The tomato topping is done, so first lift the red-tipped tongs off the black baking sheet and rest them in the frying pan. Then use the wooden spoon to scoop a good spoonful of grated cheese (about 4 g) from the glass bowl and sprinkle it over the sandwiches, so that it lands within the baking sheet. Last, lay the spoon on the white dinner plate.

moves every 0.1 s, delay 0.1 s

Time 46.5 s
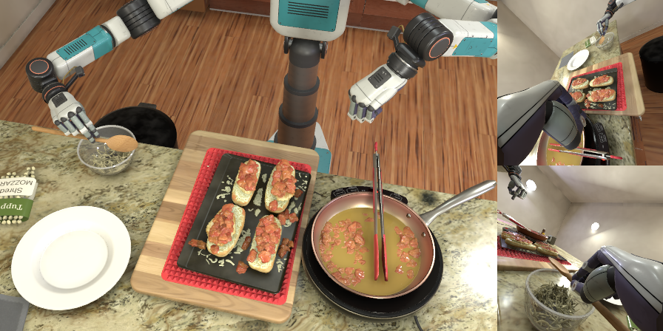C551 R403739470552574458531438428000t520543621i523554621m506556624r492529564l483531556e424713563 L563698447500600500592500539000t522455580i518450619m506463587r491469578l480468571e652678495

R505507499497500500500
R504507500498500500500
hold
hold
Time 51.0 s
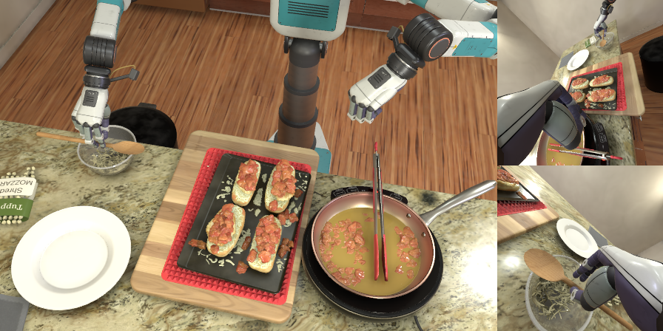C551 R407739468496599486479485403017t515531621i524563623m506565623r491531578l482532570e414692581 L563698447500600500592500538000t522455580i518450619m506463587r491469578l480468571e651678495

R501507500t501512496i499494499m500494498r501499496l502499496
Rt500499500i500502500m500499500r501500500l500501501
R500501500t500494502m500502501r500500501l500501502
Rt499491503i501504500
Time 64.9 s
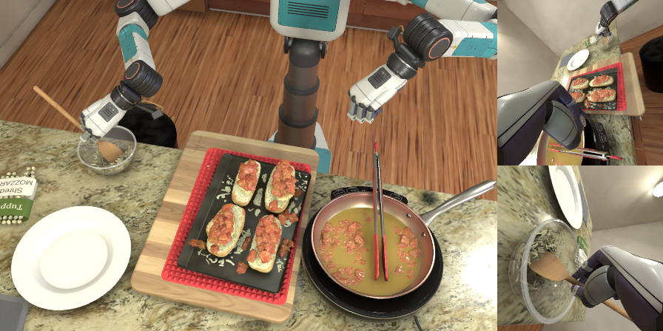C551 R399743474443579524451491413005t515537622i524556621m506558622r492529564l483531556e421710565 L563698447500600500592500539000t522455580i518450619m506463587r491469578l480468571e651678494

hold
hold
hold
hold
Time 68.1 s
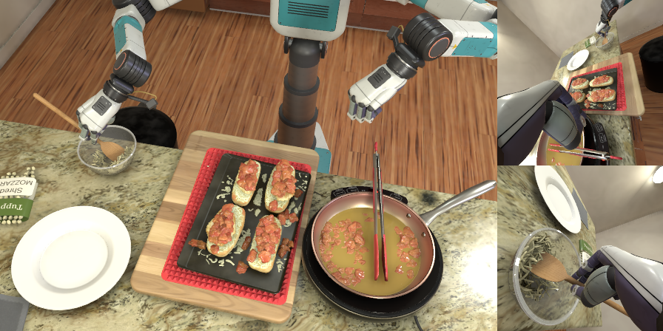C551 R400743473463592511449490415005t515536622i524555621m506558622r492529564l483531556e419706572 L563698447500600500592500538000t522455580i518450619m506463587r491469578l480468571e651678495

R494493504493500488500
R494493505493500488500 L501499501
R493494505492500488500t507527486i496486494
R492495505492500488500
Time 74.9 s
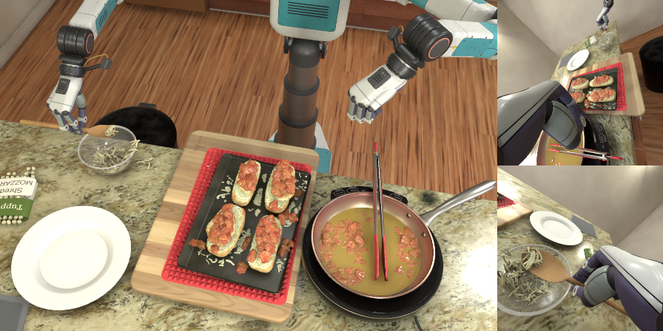C551 R393735476511599489457495410005t514536622i522555621m507558622r492529564l483531556e415694582 L563698448500600500592500538000t522455580i518450619m506463587r491469578l480468571e651678495

R523484488509501496500
R528488486506499498500
R531493485503498499500t507526487m498489495
R533498486501497500500
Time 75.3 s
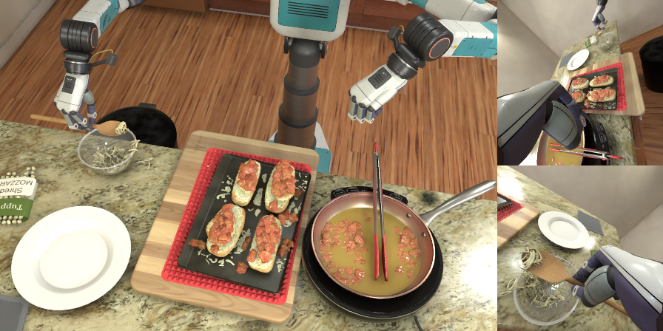C551 R404729470515599499457506410005t514536622i522555621m507558622r492529564l483531556e416699571 L563698447500600500592500539000t522455580i518450619m506463587r491469578l480468571e651678495

R534500485500496500500
R535500485500495500500m500491496
R534500486500496501500
R534500486500496501500
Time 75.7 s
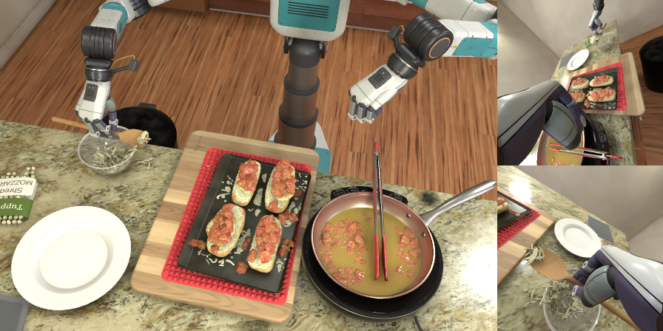C551 R419729463515599501462507408005t515536622i522556621m505557622r492529564l483531556e419703564 L563698447500600500592500539000t522455580i518450619m506463587r491469578l480468571e651678495

R534499485500496500500
R534500484500496500500
R534500485500495501500
R534500485500495500500
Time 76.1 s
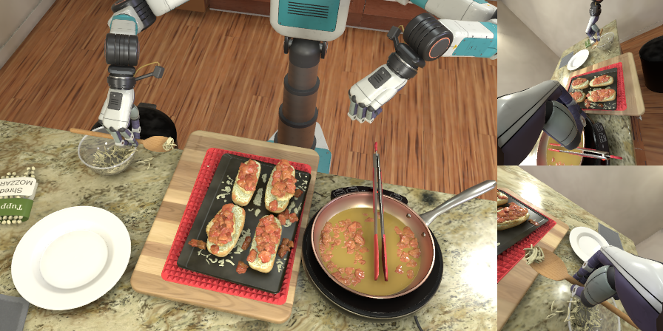C551 R435729456514599502468507405005t515536622i522556621m505557622r492529564l483531556e423707554 L563698447500600500592500539000t522455580i518450619m506463587r491469578l480468571e651678495

R534500485500496500500
R534500485500496501500
R534500486500496501500
R533501487499497502500t505527487i499488496
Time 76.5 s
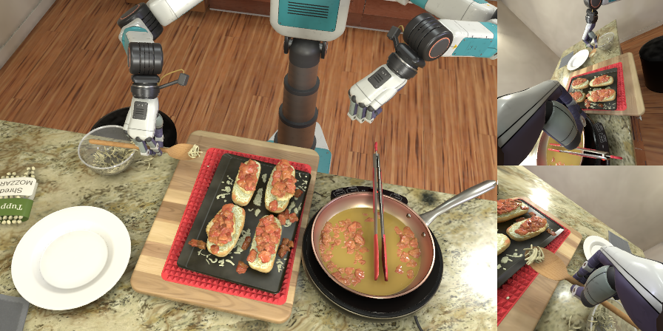C551 R450729449513599504474507404005t515536622i522556621m505557622r492529564l483531556e429710544 L563698447500600500592500539000t522455580i518450619m506463587r491469578l480468571e651678494

R530502489498497503500
R528503491497497504500 L500499501
R527503492496497505500
R526504492496497506500 L499500500
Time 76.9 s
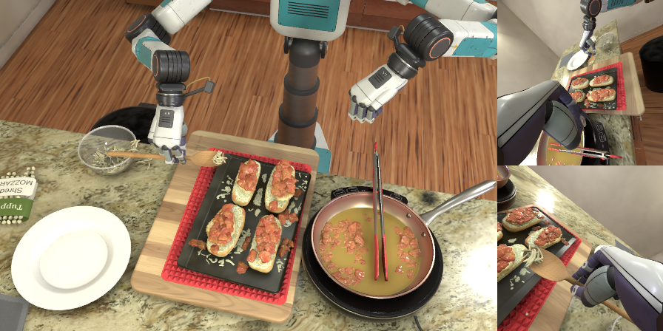C551 R463731444507600501479502402005t515536622i524555621m506557622r492529564l483531556e434713538 L563698448500600500592500539000t522455580i518450619m506463587r491469578l480468571e651678495

R525504492497498506500
R525503493497498506500
R525501494496498507500
R524499494495498508500 L500499500
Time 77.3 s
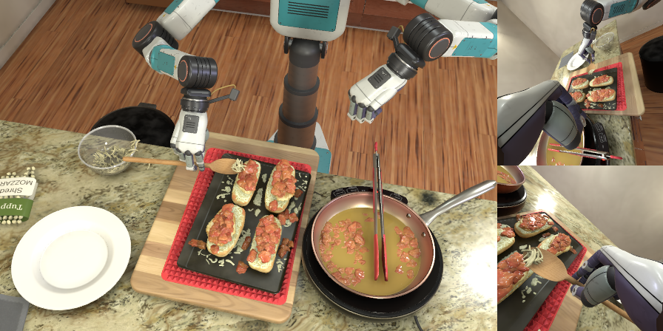C551 R474732441498600496482495402005t515536622i524555621m506557622r492529564l483531556e440716532 L563698447500600500592500538000t522455580i518450619m506463587r491469578l480468571e651678495

R523496495495499509500e510499488
R523494495494499509500
R522493495494498509500
R522494495495499509500
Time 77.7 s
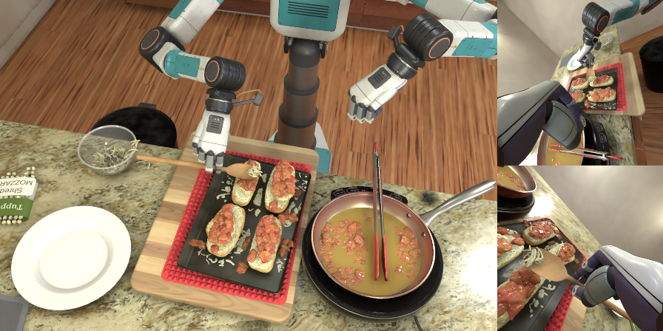C551 R484731438484598487486485402005t515536622i524555621m506557622r492529564l483531556e445716527 L563698447500600500592500538000t522455580i518450619m506463587r491469578l480468571e651678494

R521493495495499509500
R521493494494498509500
R519493493493498510500
R514493489493498510500
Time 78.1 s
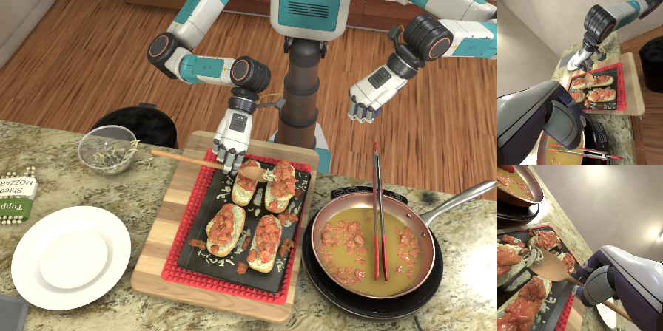C551 R493728434471593478491474404005t515536622i524555621m506557622r492529564l483531556e451716521 L563698447500600500592500539000t522455580i518450619m506463587r491469578l480468571e651678495

R509494484493497509500
R503494481493496508500
R499494481493495507500
R498495481493495507500
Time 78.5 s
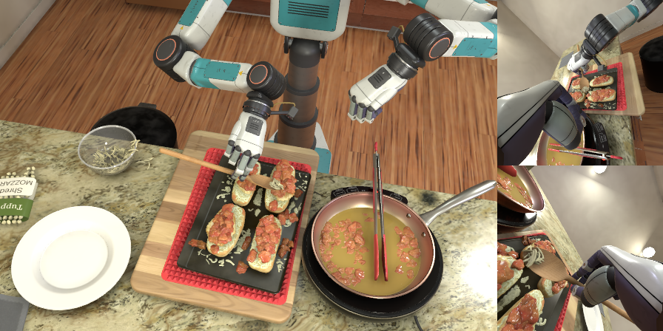C551 R496725427460585467500463407005t515536622i524555621m506557622r492529564l483531556e454714518 L563698447500600500592500539000t522455580i518450619m506463587r491469578l480468571e651678495

R497495481493496507500e499494496
R498494480493496506500
R498494480493496506500
R498495481493496507500
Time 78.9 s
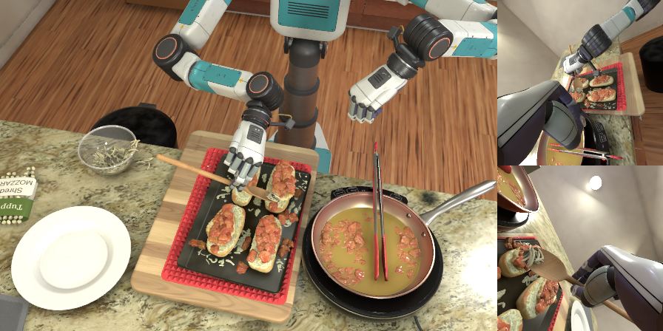C551 R494722417454577455510455411005t515536622i524555621m506557622r492529564l483531556e454712516 L563698447500600500592500539000t522455580i518450619m506463587r491469578l480468571e651678494

R497495481493496507500
R497495481493495507500
R498495482493495507500
R497495481493495507500
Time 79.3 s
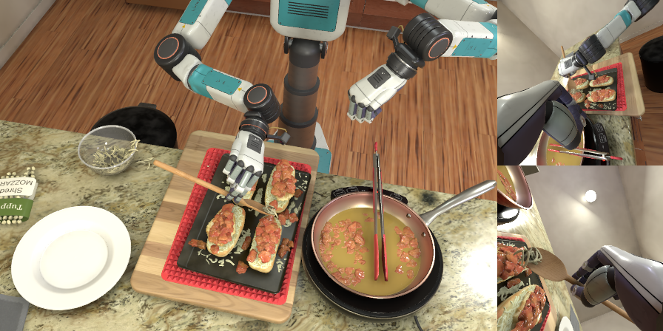C551 R493720408449566445521447418005t515536622i524555621m506557622r492529564l483531556e455711515 L563698448500600500592500538000t522455580i518450619m506463587r491469578l480468571e651678494

R496494482492494508500
R491493491490491509500e487496507
R485494500489489509500
R480494506489488509500
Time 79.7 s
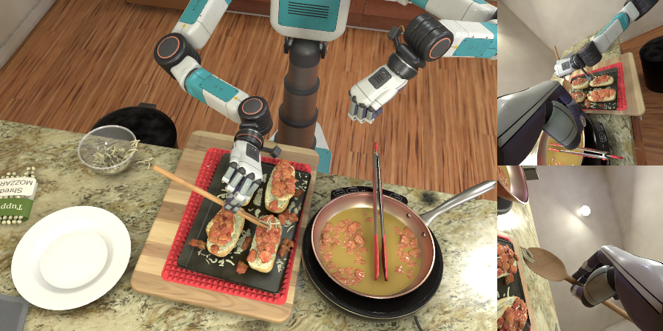C551 R490717401449551431538441429005t515536622i524555621m506557622r492529564l483531556e451710517 L563698447500600500592500539000t522455580i518450619m506463587r491469578l480468571e651678495

R480495509489488509500
R480495510489488509500
R481495510490488508500
R484496508492490507500
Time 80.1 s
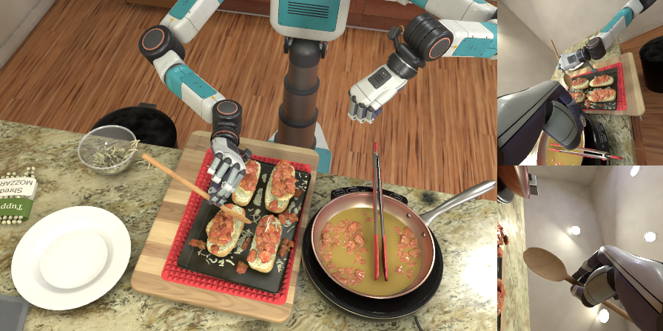C551 R482714404457531415558437448005t515536622i524555621m506557622r492529564l483531556e441712528 L563698447500600500592500539000t522455580i518450619m506463587r491469578l480468571e651678494

R487497506493492506500
R493498503
R498499501499499501500
hold
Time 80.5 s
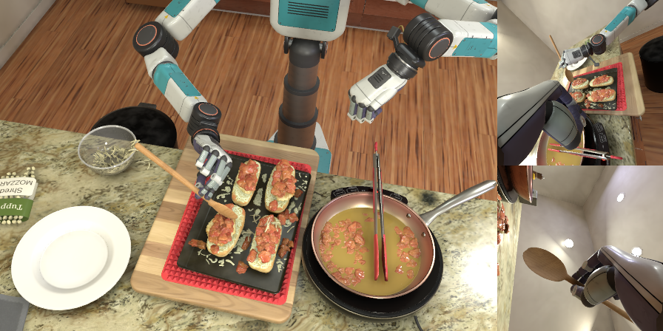C551 R477713406464522409567438459005t515536622i524555621m506557622r492529564l483531556e438714532 L563698447500600500592500539000t522455580i518450619m506463587r491469578l480468571e651678494

hold
R500499501
hold
hold
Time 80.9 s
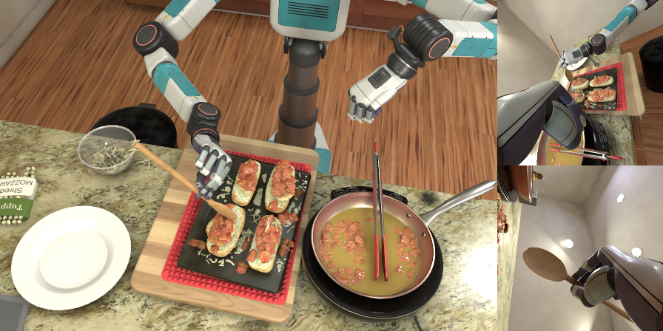C551 R477713406464522409567438459005t515536622i524555621m506557622r492529564l483531556e438714532 L563698447500600500592500539000t522455580i518450619m506463587r491469578l480468571e651678495

hold
hold
hold
L499500500
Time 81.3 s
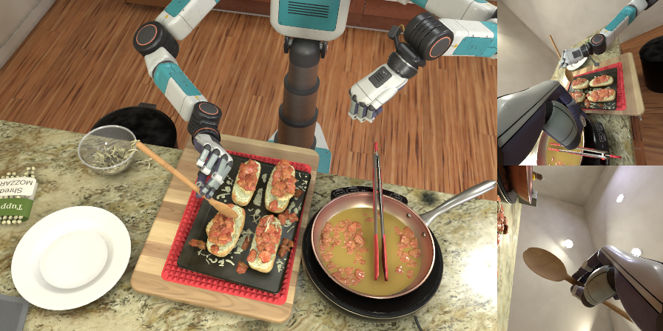C551 R478713406464522409567438459005t515536622i524555621m506557622r492529564l483531556e439714532 L563698447500600500592500539000t522455580i518450619m506463587r491469578l480468571e652678495

hold
hold
hold
hold
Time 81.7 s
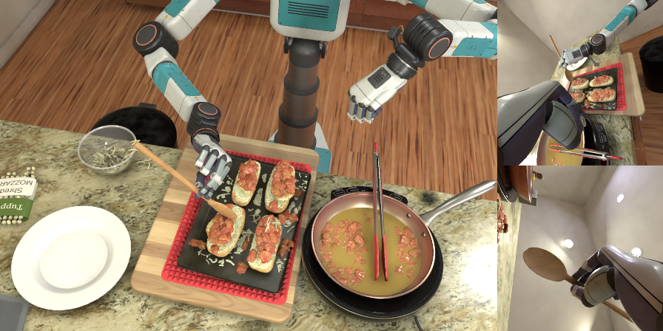C551 R477713406464522409567438459005t515536622i524555621m506557622r492529564l483531556e438714532 L563698447500600500592500538000t522455580i518450619m506463587r491469578l480468571e651678494

hold
hold
hold
R494498506503505498500
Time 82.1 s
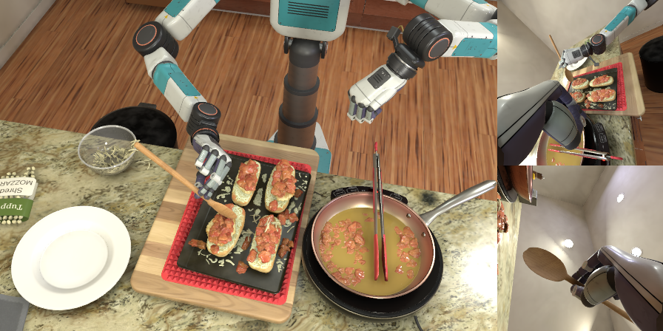C551 R477713406464522409567438459005t515536622i524555621m506557622r492529564l483531556e438714532 L563698447500600500592500538000t522455580i518450619m506463587r491469578l480468571e651678494

R487498512507510495500e487484503
R482498515509512494500e486481504
R480499515510513493500 L500499500
R480498515511513493500
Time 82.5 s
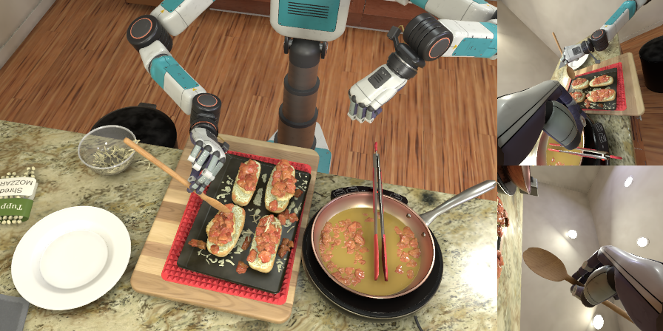C551 R470713412453534418555439443005t515536622i524555621m506557622r492529564l483531556e433707534 L563698447500600500592500539000t522455580i518450619m506463587r491469578l480468571e651678495

R481498516511513494500
R480499516510514494500
R480499515510514493500
R479498516510513493500
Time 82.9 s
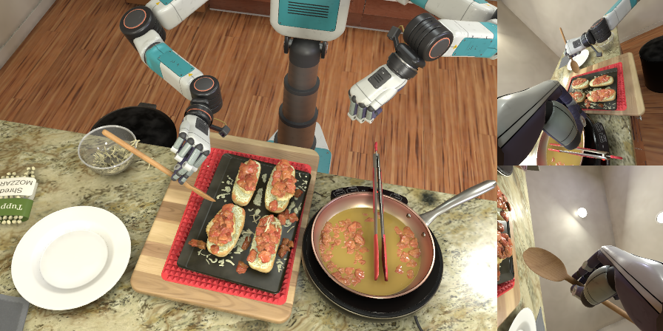C551 R461713419442551436535445424005t515536622i524555621m506557622r492529564l483531556e430702535 L563698447500600500592500539000t522455580i518450619m506463587r491469578l480468571e651678495

R477498517510514494500
R475499519510514494500e493488503
R473499522509514493500
R469500526508515494500
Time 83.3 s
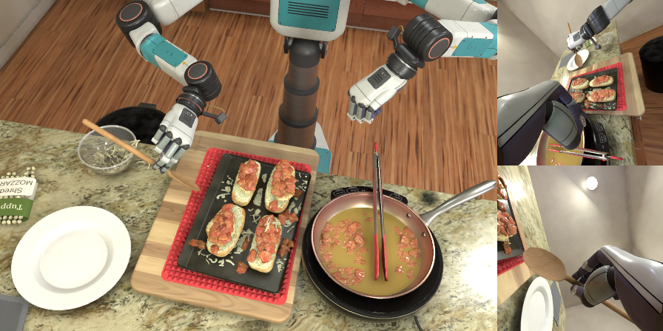C551 R450713428437566458512455411005t515536622i524555621m506557622r492529564l483531556e427698537 L563698448500600500592500538000t522455580i518450619m506463587r491469578l480468571e651678494

R467502528508515494500
R463502532508515494500
R461502534508515494500
R460503535507515494500e488489521
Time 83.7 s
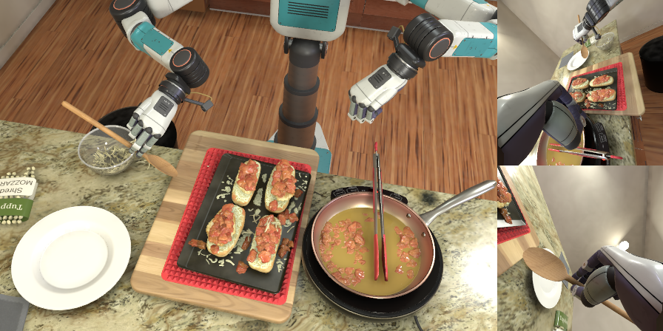C551 R434715442437576481487466407005t515536622i524555621m506557622r492529564l483531556e422695545 L563698447500600500592500539000t522455580i518450619m506463587r491469578l480468571e651678495

R460503535507516495500e488488521
R459502536508516495500 L499500501
R459503536508515494500
R459503535507515494500
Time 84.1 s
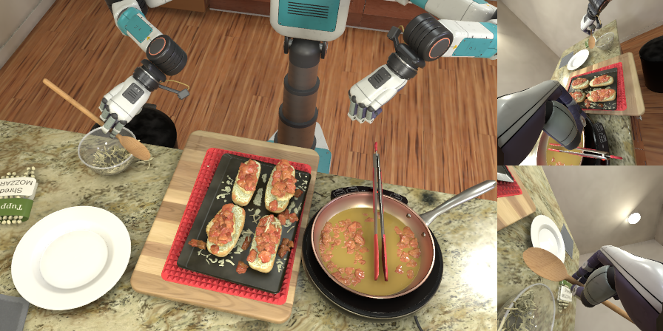C551 R416717459443582505463479410005t515536622i524555621m506557622r492529564l483531556e417690555 L563698447500600500592500539000t522455580i518450619m506463587r491469578l480468571e651678494

R461503534507515495500
R467505530508515499500
R474508525509514503500 L501500500
R484511517510512507500
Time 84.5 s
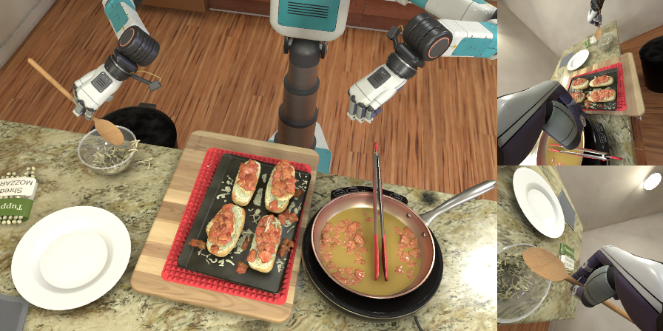C551 R400719474450582527442491419005t515536622i524555621m506557622r492529564l483531556e415689560 L563698447500600500592500539000t522455580i518450619m506463587r491469578l480468571e651678494

R494514511510510510500
R499519506510508511500
R500523504510506511500
R501522502508504509500e507509486
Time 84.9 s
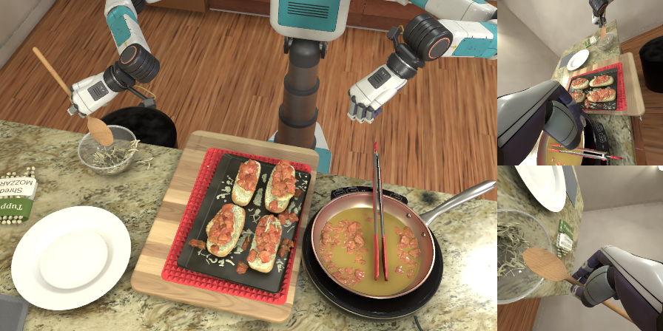C551 R397726479444569546432494427005t515536622i524555621m506557622r492529564l483531556e418694554 L563698447500600500592500539000t522455580i518450619m506463587r491469578l480468571e651678494

R502519500506502506500
R501511500
hold
hold
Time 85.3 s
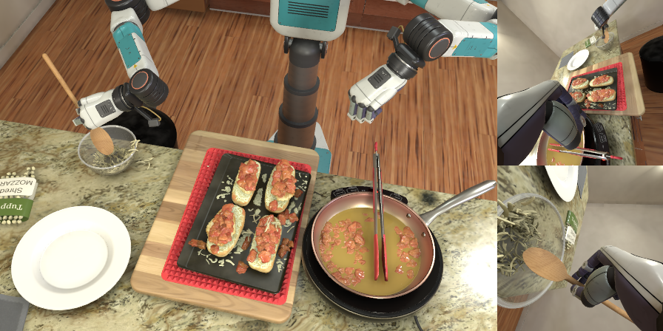C551 R397733480441561552430494429005t515536622i524555621m506557622r492529564l483531556e420695551 L563698447500600500592500539000t522455580i518450619m506463587r491469578l480468571e651678494

Rt505528486m500490495 L500499501
hold
R500499500 L500499500
L499500499
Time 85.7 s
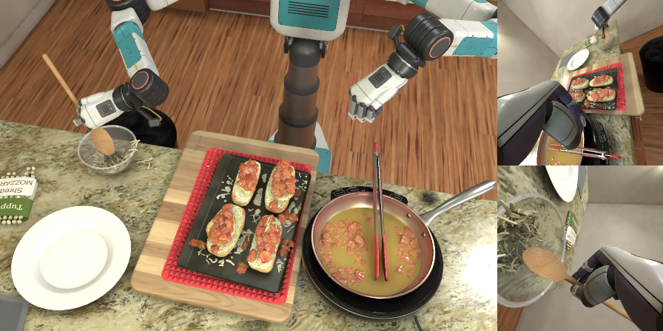C551 R397733480441562552430494428005t515536622i524555621m506557622r492529564l483531556e420695551 L563698448500600500592500539000t522455580i518450619m506463587r491469578l480468571e652678495

hold
R500499501
L500499501
hold
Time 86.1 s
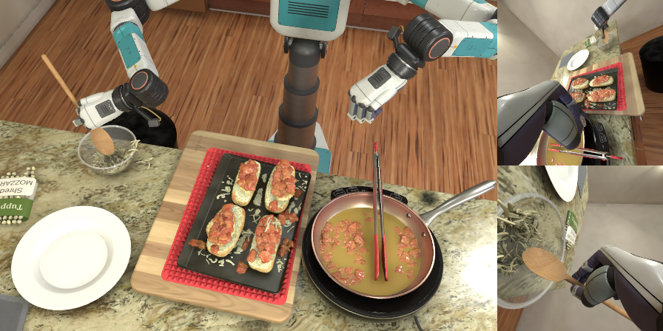C551 R397733480441562552430494429005t515536622i524555621m506557622r492529564l483531556e420695551 L563698447500600500592500538000t522455580i518450619m506463587r491469578l480468571e651678494

hold
L501500501
hold
R501501500500500501500
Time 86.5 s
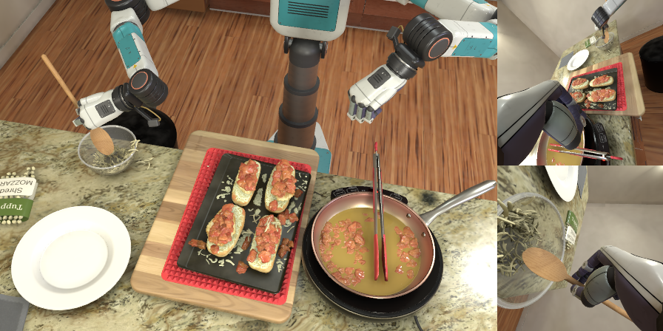C551 R397733480441562552430494429005t515536622i524555621m506557622r492529564l483531556e420695551 L563698447500600500592500538000t522455580i518450619m506463587r491469578l480468571e651678495

R502508499500500502500
R504514498500501503500
R505515497499501501500
R505513496497501498500
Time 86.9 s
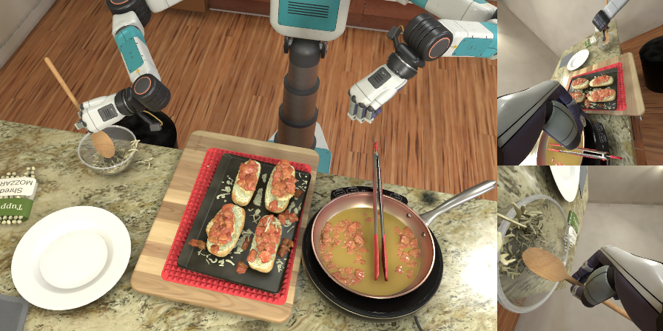C551 R398737479440560553430492429005t515536622i524555621m506557622r492529564l483531556e421698549 L563698447500600500592500539000t522455580i518450619m506463587r491469578l480468571e651678495

R506510495493501494500
R506507495490500491500
R505504496489500489500
R504503496488500488500
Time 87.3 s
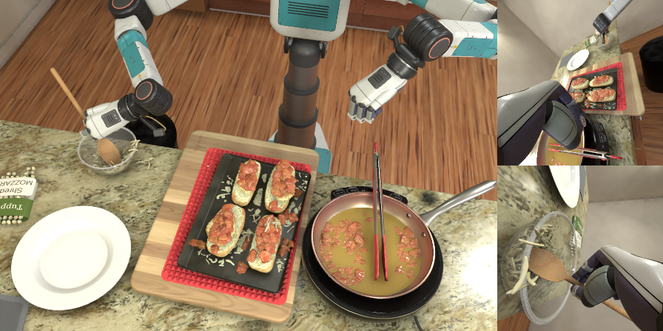C551 R401742476447572546428491431005t515536622i524555621m506557622r492529564l483531556e421699551 L563698447500600500592500539000t522455580i518450619m506463587r491469578l480468571e651678495

R502501498488500488500
R500499500488500488500t506528486i497488495
R498497503487500487500
R496496505487500487500
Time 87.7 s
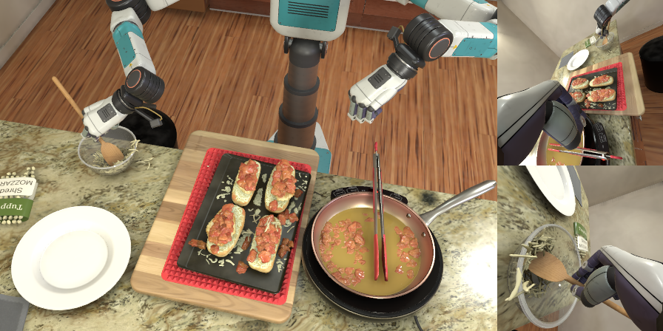C551 R402743475462587531427492432005t516536622i524556621m506557622r492529564l483531556e418697559 L563698447500600500592500539000t522455580i518450619m506463587r491469578l480468571e651678495

R494495506487500488500
R494495507487500488500
R494494508488500487500
R493493508488500487500
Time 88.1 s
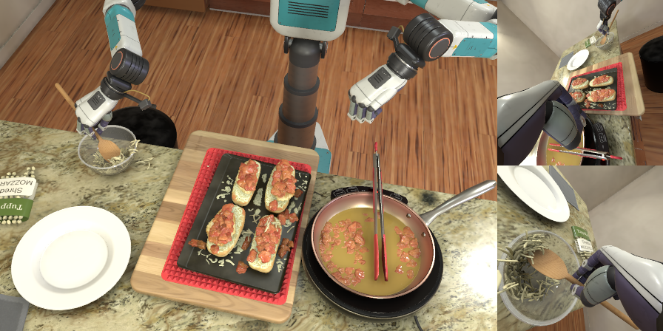C551 R400741477480597512425493434005t516537622i524556621m506557622r492529564l483531556e414691571 L563698447500600500592500539000t522455580i518450619m506463587r491469578l480468571e651678495

R493493507487500488500
R493492507488500488500
R494493507490500490500
R495494505492500492500
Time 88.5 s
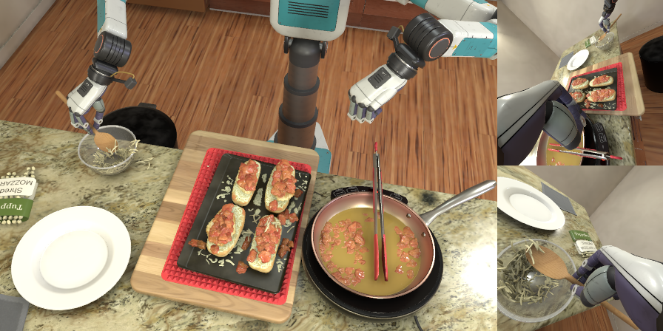C551 R398738479499600494424495435005t516537622i524556621m506557622r492529564l483531556e412683582 L563698447500600500592500539000t522455580i518450619m506463587r491469578l480468571e651678495

R498497503495500496500
R499499501498500499500
hold
hold
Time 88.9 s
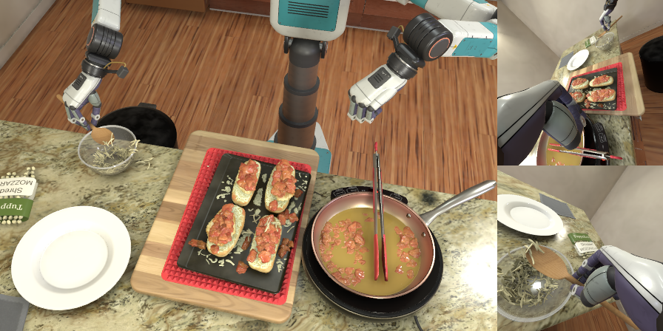C551 R397737480504599487424495435005t516537622i524556621m506557622r492529564l483531556e412680585 L563698447500600500592500539000t522455580i518450619m506463587r491469578l480468571e651678495

hold
hold
L500499500
L501500499
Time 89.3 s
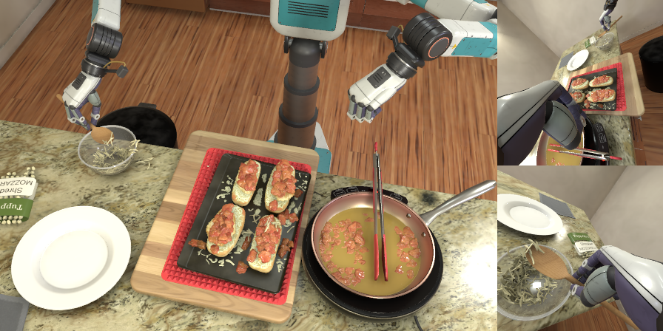C551 R397737481504599488424495436005t516537622i524556621m506557622r492529564l483531556e412681585 L563698448500600500592500538000t522455580i518450619m506463587r491469578l480468571e651678494

hold
R501499501
hold
hold
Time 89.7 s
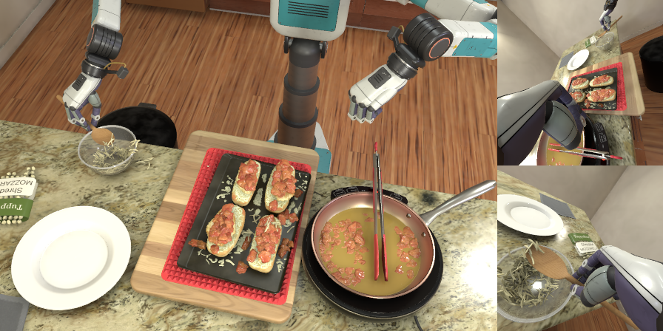C551 R397737480504599488424495435005t516537622i524556621m506557622r492529564l483531556e412681585 L563698447500600500592500539000t522455580i518450619m506463587r491469578l480468571e651678495

R499499502
R499495501500499499500
R500488499498497498500
R500483498497496497500
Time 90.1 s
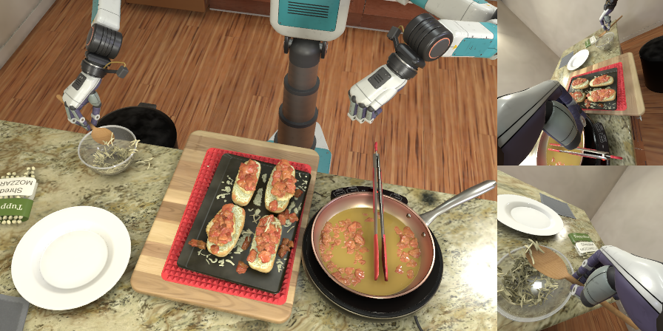C551 R397736480505599487425496434005t516537622i524556621m506557622r492529564l483531556e412679585 L563698447500600500592500539000t522455580i518450619m506463587r491469578l480468571e651678495

R500482498497496496500
R501482497496496496500
R505482495496495497500
R512485492498493497500
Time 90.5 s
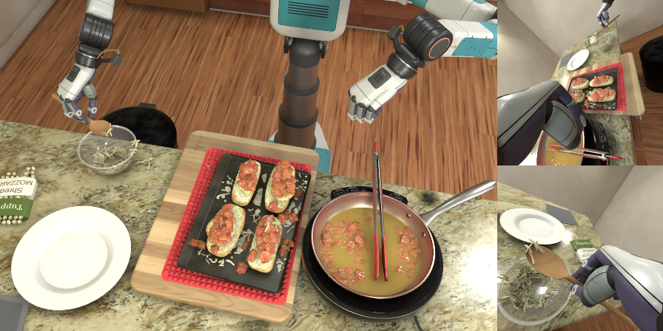C551 R398728478512598482429496430005t516537622i524556621m506557622r492529564l483531556e412677587 L563698447500600500592500539000t522455580i518450619m506463587r491469578l480468571e651678494

R520490489499493498500
R525496487499493500500
R527499486500493501500
R527499486500493500500t504527487i496486495
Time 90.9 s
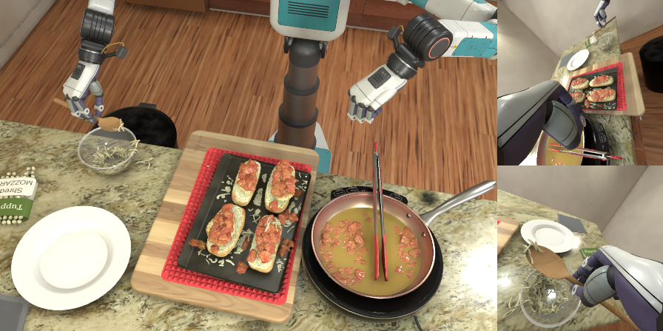C551 R407725473515597482437496422005t516537622i524556621m506557622r492529564l483531556e412680583 L563698447500600500592500539000t522455580i518450619m506463587r491469578l480468571e651678495

R528499487500493500500e500507487
R528499487500493500500e501509485
R527499486500493500500e502512483
R527500487500493501500e502511484 L500499501
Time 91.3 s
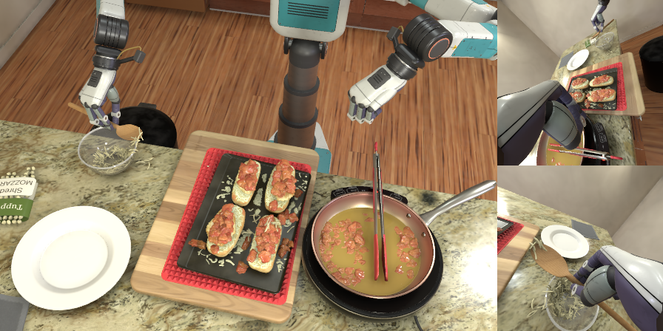C551 R420725466517597484446496416005t516538622i521558622m506557622r492529564l483531556e413685576 L563698447500600500592500539000t522455580i518450619m506463587r491469578l480468571e652678495

R528499487500493501500e503511481
R528499486500493500500t503525487e503509482 L500500500
R526499486500494500500e504509481 L500500500
R527499487500494500500
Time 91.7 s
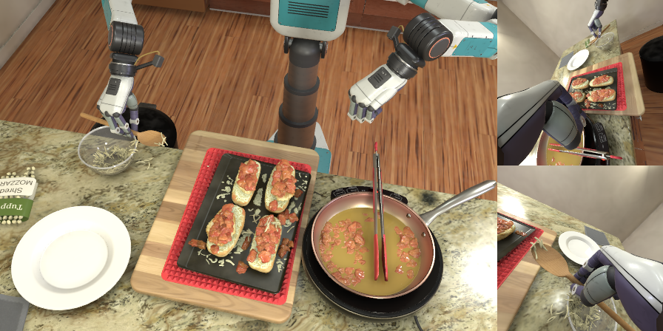C551 R432725460518598486455496411005t516538622i521558622m506557622r492529564l483531556e414689568 L563698447500600500592500539000t522455580i518450619m506463587r491469578l480468571e651678495

R527499487500493500500 L500499500
R528500487500493501500t502525487
R528499486500493501500
R528499486500493500500
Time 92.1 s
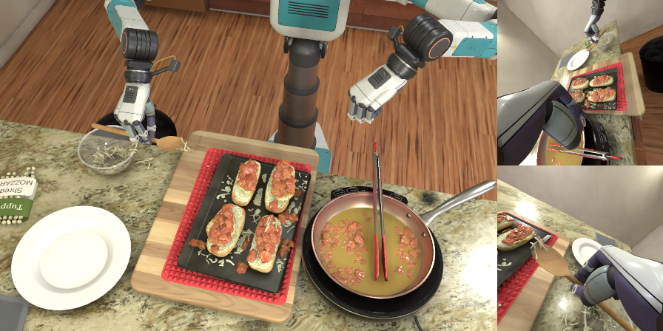C551 R444725454518598489465496407005t516538622i521558622m506557622r492529564l483531556e417694559 L563698447500600500592500538000t522455580i518450619m506463587r491469578l480468571e651678494

R527500487500493501500
R527501487500494502500
R527503488501494503500
R527504490501495504500t501525488i500485495
